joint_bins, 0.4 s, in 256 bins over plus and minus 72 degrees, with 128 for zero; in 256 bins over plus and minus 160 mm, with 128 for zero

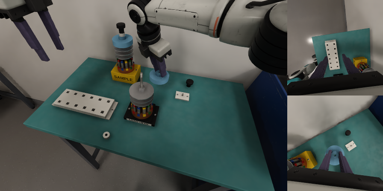R joints 101 -6 -106 50 90 -90 106, 600 -27 109, 22 -27 -94, -78 -63 0, 30. L joints 114 47 -97 74 103 -104 -74, 524 340 228, 0 0 -100, 98 -19 0, 60. Torso joints 346. Base. Head 5 49. Camera 148 6 463, 66 5 -75, 8 -100 0

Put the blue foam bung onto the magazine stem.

147 129 137 134 140 112 126 40 128 128 128 128 128 128 128 119 128 128 128 128 128 128
